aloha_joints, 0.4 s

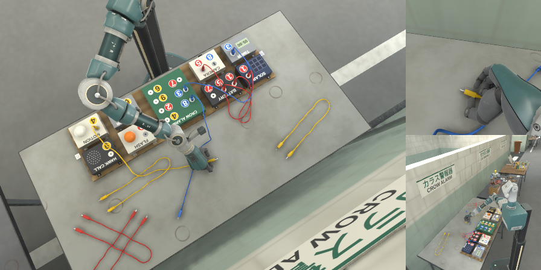R joints -10 75 -27 88 15 -18 115, 469 -490 6, 37 33 -87, 68 -74 0, 11, tips 17 28 106, 17 65 107, 7 43 75, -10 40 66, -21 39 60. Torso joints 793. Base. Camera 512 -670 1187, -9 22 -97, 91 40 0
[-0.173, 1.314, -0.469, 1.543, 0.261, -0.307, 2.000, 0.12, 0.017, 0.028, 0.106, 0.017, 0.065, 0.107, 0.007, 0.043, 0.075, -0.010, 0.040, 0.066, -0.021, 0.039, 0.060, 0.793, 0.000, 0.000, 0.000]

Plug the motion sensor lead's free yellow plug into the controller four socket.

[-0.123, 1.288, -0.501, 1.509, 0.288, -0.315, 1.970, 0.12, 0.017, 0.028, 0.106, 0.017, 0.065, 0.107, 0.007, 0.044, 0.075, -0.010, 0.040, 0.067, -0.021, 0.039, 0.060, 0.793, 0.000, 0.000, 0.000]
